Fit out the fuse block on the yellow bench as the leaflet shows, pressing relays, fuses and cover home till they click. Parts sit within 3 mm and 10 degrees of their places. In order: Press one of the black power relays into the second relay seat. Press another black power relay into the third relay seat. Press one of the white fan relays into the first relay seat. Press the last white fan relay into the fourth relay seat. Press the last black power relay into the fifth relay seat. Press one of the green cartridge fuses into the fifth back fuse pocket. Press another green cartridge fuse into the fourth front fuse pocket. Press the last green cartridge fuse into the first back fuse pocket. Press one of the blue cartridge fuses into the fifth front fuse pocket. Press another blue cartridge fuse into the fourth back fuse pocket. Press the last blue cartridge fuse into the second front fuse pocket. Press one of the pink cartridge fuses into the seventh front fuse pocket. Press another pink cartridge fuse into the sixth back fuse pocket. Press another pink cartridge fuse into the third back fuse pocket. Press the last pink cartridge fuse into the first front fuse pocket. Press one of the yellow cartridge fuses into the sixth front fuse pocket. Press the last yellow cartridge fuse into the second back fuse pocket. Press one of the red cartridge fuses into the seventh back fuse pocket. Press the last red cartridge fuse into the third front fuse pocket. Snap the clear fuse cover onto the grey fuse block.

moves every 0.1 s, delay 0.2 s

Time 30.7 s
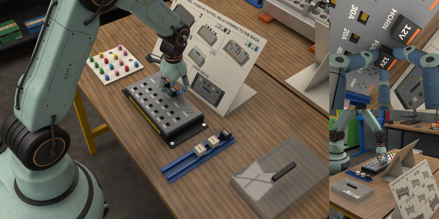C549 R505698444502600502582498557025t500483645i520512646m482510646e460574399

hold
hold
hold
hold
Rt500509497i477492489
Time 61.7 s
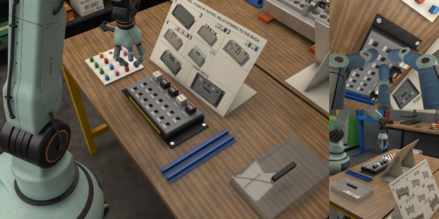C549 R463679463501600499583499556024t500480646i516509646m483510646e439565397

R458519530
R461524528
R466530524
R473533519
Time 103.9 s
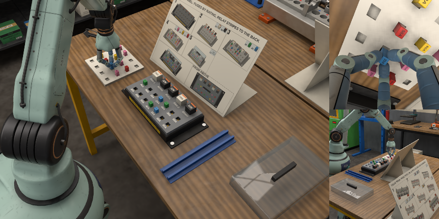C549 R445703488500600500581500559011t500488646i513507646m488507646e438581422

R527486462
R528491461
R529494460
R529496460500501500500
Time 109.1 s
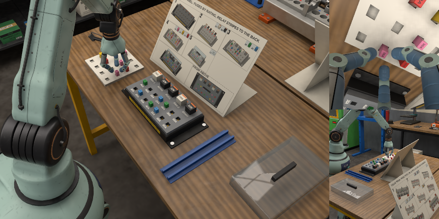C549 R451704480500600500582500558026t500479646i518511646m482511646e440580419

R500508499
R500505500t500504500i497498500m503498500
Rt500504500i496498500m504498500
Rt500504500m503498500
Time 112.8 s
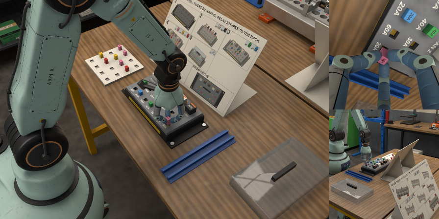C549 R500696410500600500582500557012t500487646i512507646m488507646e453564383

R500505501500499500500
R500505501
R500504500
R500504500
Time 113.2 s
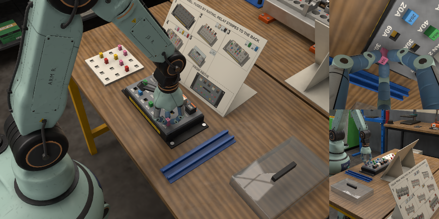C549 R500698410500600500581500558012t500487646i512507646m488507646e454565384

R500505500
R500505500
R500504500
R500503500
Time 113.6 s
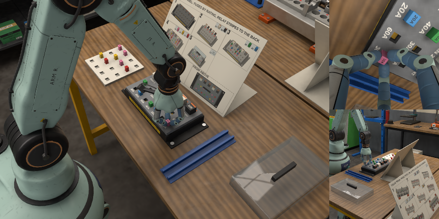C549 R500699410500600500581500558012t500487646i512507646m488507646e455565385

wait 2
R500501500t500503499i496498499m505498498
R500500500t500501500i499500500m501500500
R500500500t500498500i502501500m498501500
R500499500t500497500i502501500m497501500
R500496500
R500490501t500500499i500500499m500500499
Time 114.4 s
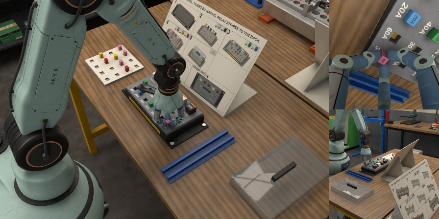C549 R500699410500600500581500558015t500485646i514508646m487508647e455565385

R497482506t500497500i503502500m497502500
R492475513t500496500
R485475525t500496501i503502501m497502501
R479478536
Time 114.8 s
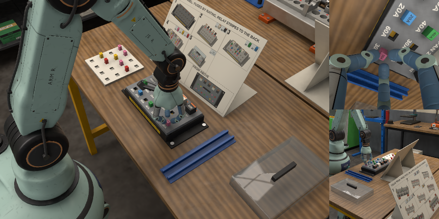C549 R499694412501600500581500558020t500482646i515509646m484509646e450563382

R476483543500501501500m499501500
R475488545
R474492547i501500500
R474495548
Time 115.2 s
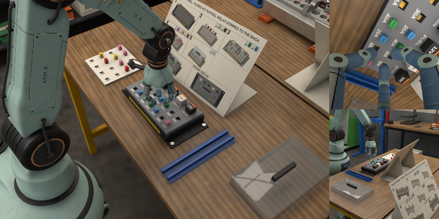C549 R490685428501600499582500558025t500479646i517510646m482510647e444562384

R473497548501500501500
R474499548
R474502548
R474504547
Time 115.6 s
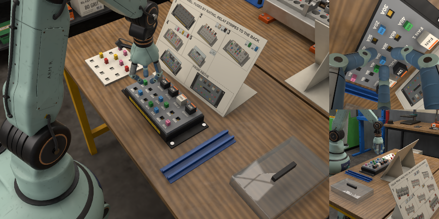C549 R479683448501600499582500557026t500479646i518510646m482510646e444564392

R474506547
R474509547501501501500
R474512547
R475515546
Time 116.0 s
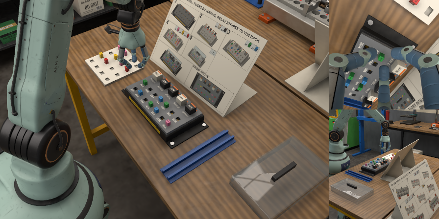C549 R468684469500600499582500557026t500479646i518510646m482510646e443570405

R476520543
R479524539
R484527530
R489528520
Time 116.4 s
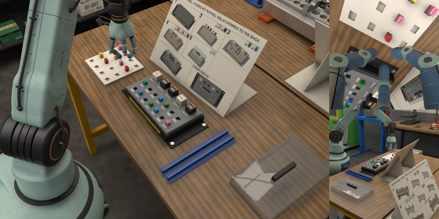C549 R457692488500600499582500557026t500479646i518510646m482510646e441581420

R495521510
R499514504
R500507501
hold
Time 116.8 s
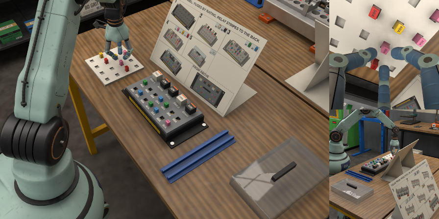C549 R453702496500600499582500557026t500479646i518510646m482510646e441587427

hold
R501503500500498500500
R501507500500496500500
R501509500
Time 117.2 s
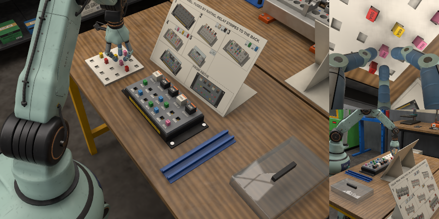C549 R453703496500600500582500557026t500479646i518510646m482510646e441588427

R501510500t500505500i496498500m504498500
R500508500
R500505500t500505500i496498500m504498500
Rt500505500i496498500m504497500
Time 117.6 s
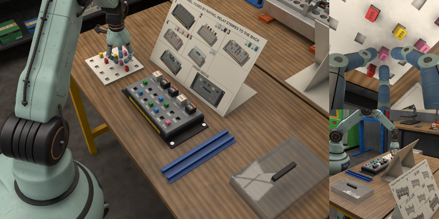C549 R454707496500600500580500560022t500482646i517509647m484510647e441590429

Rt500505500i496498500m504497500
Rt500505500i496498500m504497500
Rt500502499i496498498m503498498
Rt500505497i492495495m508496495
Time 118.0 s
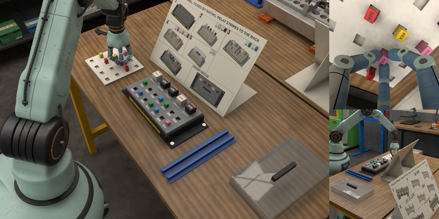C549 R454708496500600500580500560014t500487647i513508647m487508647e441590429

Rt500507495i490494493m510494493
R500499500t500507496i491495495m510495495
R500495500m509495495
R500489499
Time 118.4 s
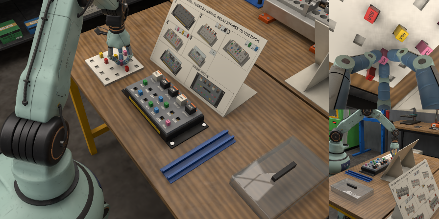C549 R454708496500600500580500560011t500487646i512507646m488507646e441590429

R503479495
R508472488
R516471477
R523473467500501500500
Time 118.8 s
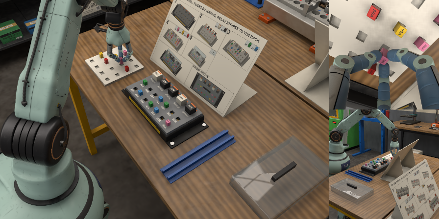C549 R455701495500600500580500560012t500487646i512507646m488507646e441585424

R527478461
R529483459
R530488459
R530491458499501500500
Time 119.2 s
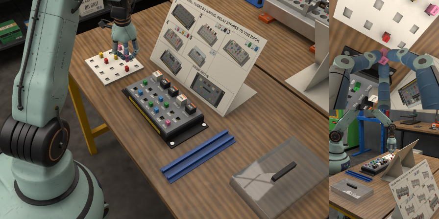C549 R464690480500600501581500559012t500487646i512507646m488507646e444574410

R530494457
R530496457
R530498457
R530499457499501499500
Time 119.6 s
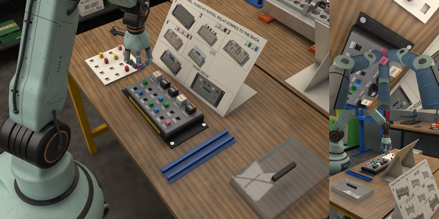C549 R477686461499600501581500558012t500487646i512507646m488507646e447568399

R530502457
R530504457
R530507458499501500500
R529510460
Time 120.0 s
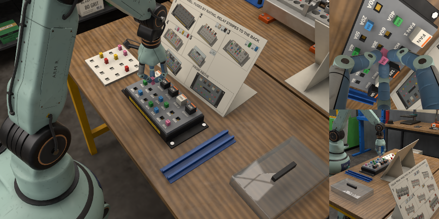C549 R490686442500600501582500558012t500487646i512507646m488507646e449565390

R525514466
R519516474
R511515484
R505511493
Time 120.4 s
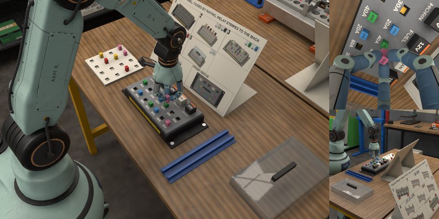C549 R501691426499600501582501557012t500487646i512507646m488507646e454566388

R502506498500501499500
hold
hold
hold
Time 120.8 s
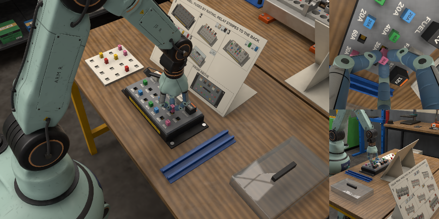C549 R504695423500600500583500556012t500487646i512507646m488507646e456567388

R499501500500498500500
R499502500500495501500
R500503500500495501500
R500504500
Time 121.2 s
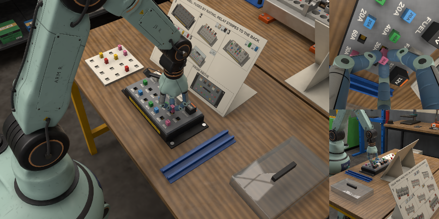C549 R503696423499600500581500559012t500487646i512507646m488507646e456567389

R500505500
R500505500
R500505500
R500505500
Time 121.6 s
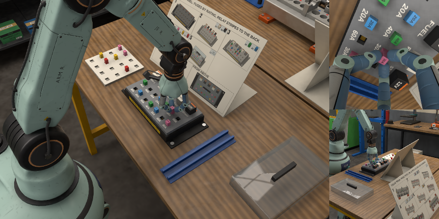C549 R503698423499600500579501561012t500487646i512507646m488507646e458568389

R500505500
R500504500
R500503500
hold
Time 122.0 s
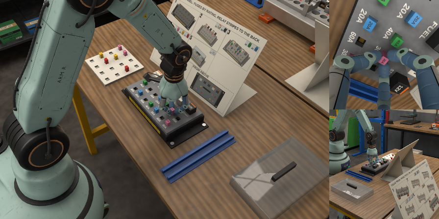C549 R503700423499600500579501561011t500487646i512507646m488507646e459569390

R500502500
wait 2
R500501500t500503499i496498498m505498498
R500500500t500499500i499500500m501500500
Rt500498500i502501500m498501500
R500499500t500496500i503502500m497502500
R500495500
R499489501t500500499i500500499m500500499
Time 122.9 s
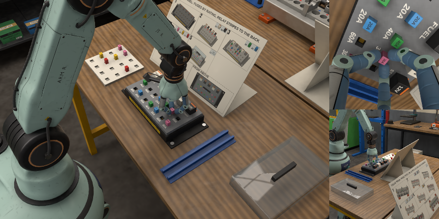C549 R503699423499600500579501561016t500485646i514508646m486508646e459569390

R496481506t500496500i503502500m497501500
R493475513
R486473526t500496501m497502501
R480475538500501501500
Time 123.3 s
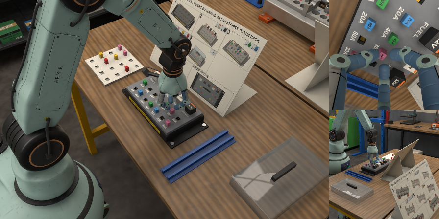C549 R502692425499600500579500561023t500481646i517510646m483509646e454566388

R476481544
R474487546500501500500
R473491548
R473494549
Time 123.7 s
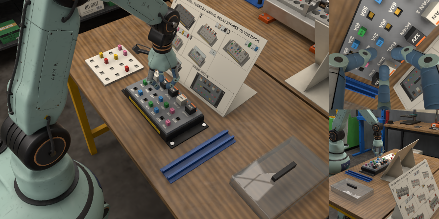C549 R492683444499600500580501560026t500479647i518510646m482510647e449565391

R474497550
R474499550501501501500
R473501548
R473503548
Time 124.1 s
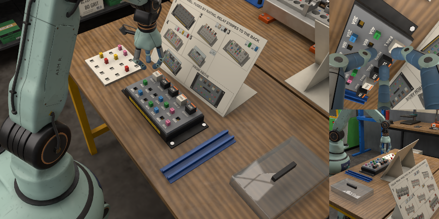C549 R481681465499600500581501559026t500479647i518510646m482510647e447570401

R474506549501501500500
R474509549
R474513548
R474516547
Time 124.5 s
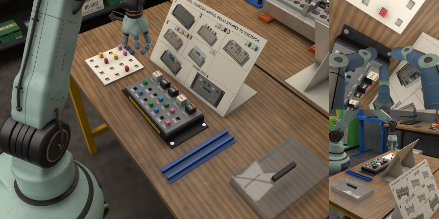C549 R469684487500600499582501558026t500479647i518510646m482510647e445578415

R476521544500501500500
R479526540
R484530530
R490529520
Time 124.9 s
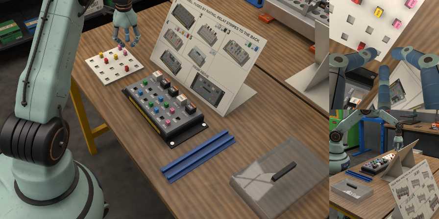C549 R459693506500600499582501557026t500479647i518510646m482510647e442591430

R496522510
R499514504
R500507500
hold
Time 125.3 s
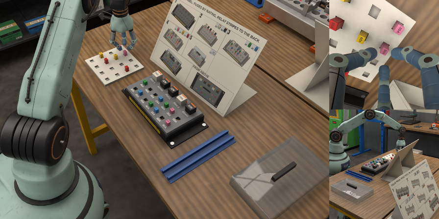C549 R456702512500600499582501557026t500479647i518510646m482510647e441599436

hold
hold
R501503501501498500500
R501506501501497500500
